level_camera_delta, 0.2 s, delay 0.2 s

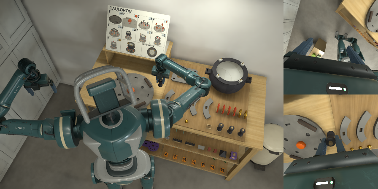R 76 1330 974, 0 100 -1, 96 0 -29, 29. L -552 1066 729, 0 100 0, 99 0 10, 110. Base. Camera 1469, -3 84 55, 100 4 0

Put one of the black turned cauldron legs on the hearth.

R408506530500500500471 L500500500
